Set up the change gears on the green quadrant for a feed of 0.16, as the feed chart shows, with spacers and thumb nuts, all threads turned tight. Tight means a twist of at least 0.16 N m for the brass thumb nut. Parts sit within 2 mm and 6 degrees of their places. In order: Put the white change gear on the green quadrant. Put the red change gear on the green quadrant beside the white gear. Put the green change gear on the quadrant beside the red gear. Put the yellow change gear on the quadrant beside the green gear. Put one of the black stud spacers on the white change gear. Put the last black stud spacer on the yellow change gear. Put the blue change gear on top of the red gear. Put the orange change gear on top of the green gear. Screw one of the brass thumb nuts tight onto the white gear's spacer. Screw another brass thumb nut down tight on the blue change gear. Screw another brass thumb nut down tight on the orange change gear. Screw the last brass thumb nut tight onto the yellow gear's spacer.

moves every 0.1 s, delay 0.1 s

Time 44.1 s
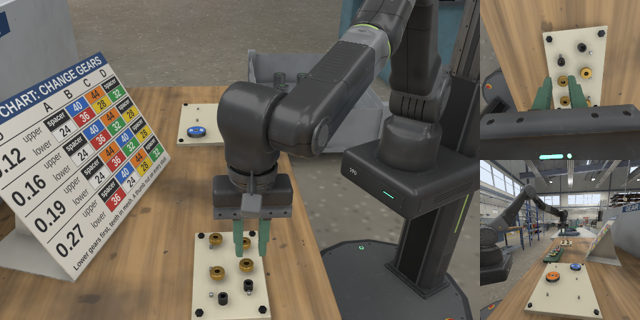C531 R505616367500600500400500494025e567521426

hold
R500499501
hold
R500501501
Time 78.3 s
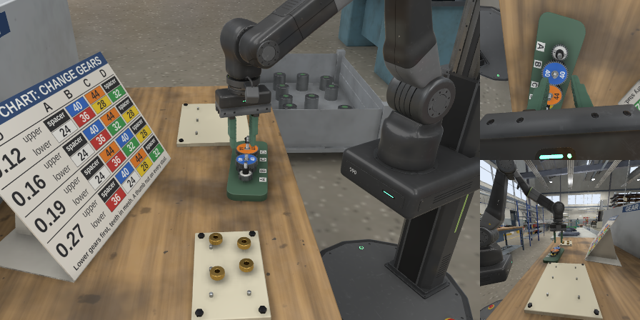C531 R501613448500600501411501455034e571498467

R492501453500453500500
R491501453500453500500
R491501453499452500500
R492501453499452500500
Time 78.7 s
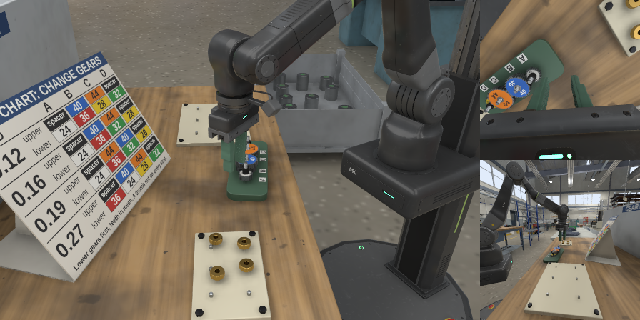C531 R497613427500600501463501407034e567503456

R492501453499453500500
R491503454500453500500
R491507454500456500500
R492511456499463500500
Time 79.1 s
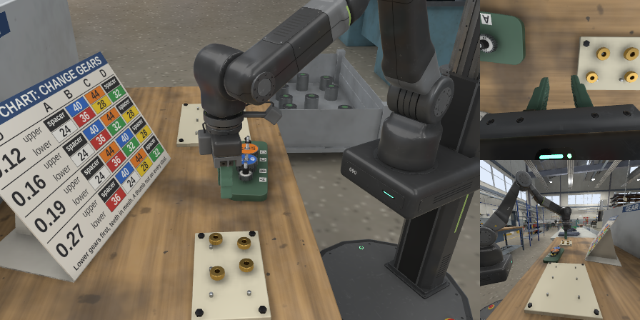C531 R493615406500600501533501406034e562511444

R495515469499478500500
R497516483499492500500
R499509493
R500503499
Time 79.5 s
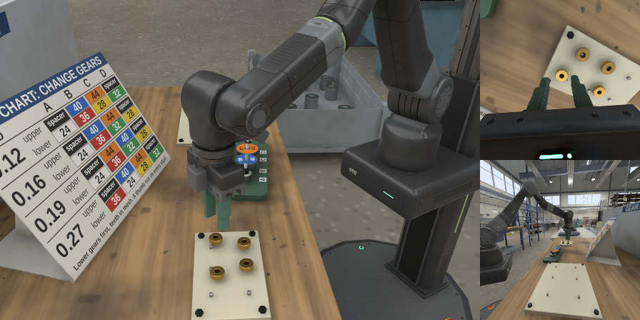C531 R491621394501600500558500419034e558518438

R501499501500500501500
hold
R500499501500500500500
hold
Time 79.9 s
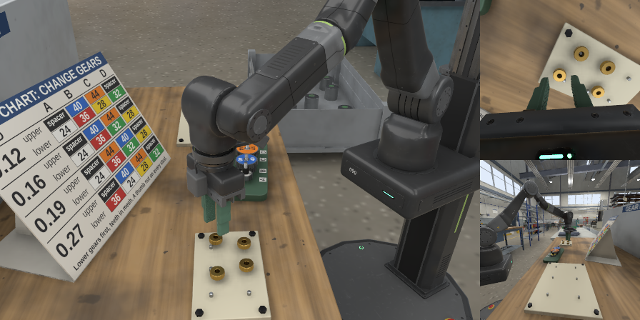C531 R491621394500600500558500419034e559518438

R500501501
R500509501
R499517501
R499517501
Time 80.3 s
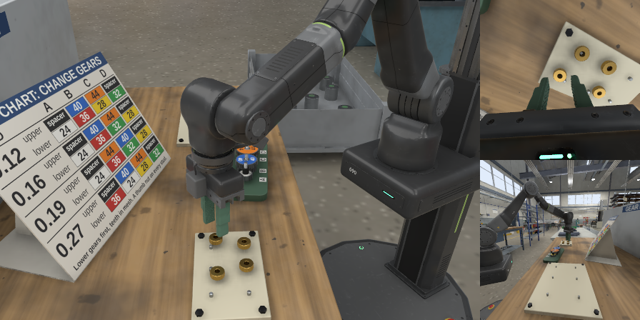C531 R490624394500600500558500419034e557519437

R501513501
R501507501
R500504500
hold
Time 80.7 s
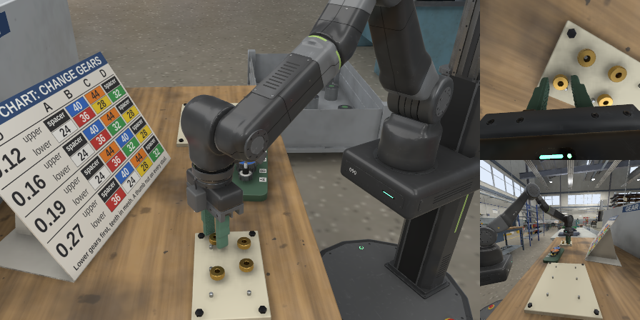C531 R490630394500600500558500419034e556521435

R501500501
R501500501500500500482
hold
hold
hold
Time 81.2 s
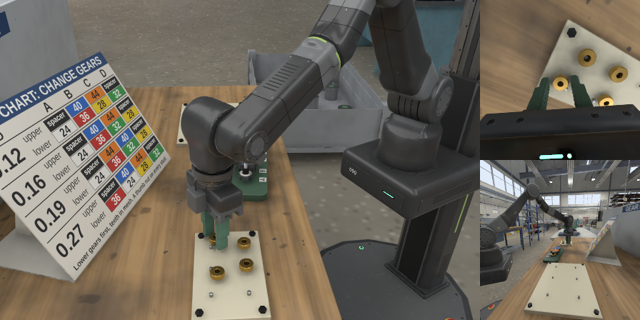C531 R490630394500600500558500419028e556521435

hold
hold
hold
R500499501500500500490
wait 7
R501489501
R501478503500497500500
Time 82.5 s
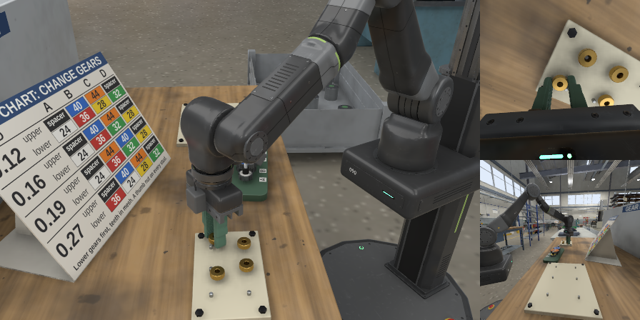C531 R490630394500600501558500419024e556520436

R503469510499485500500
R505467520500471500500
R508473528500459500500
R510483534500452500500
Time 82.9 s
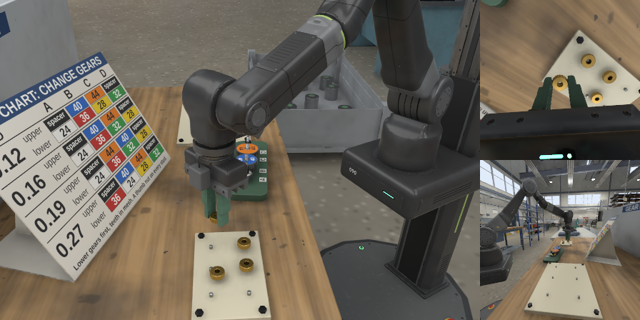C531 R491617400500600500581500441024e562512444

R510490537500450500500
R510493537501450500500
R511496538501449500500
R511498538500449500500
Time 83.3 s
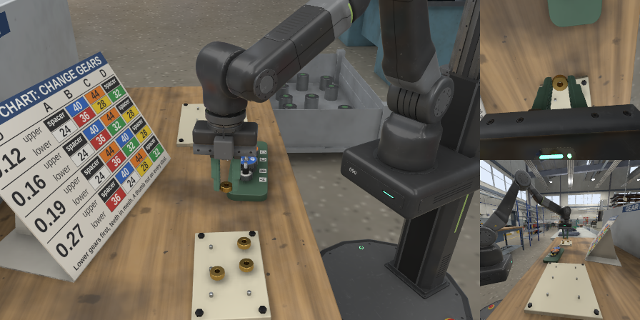C531 R496613416500600500599500513024e566505453

R511499538500449500500
R511499538501449500500
R511500538501450500500
R511501538500453500500
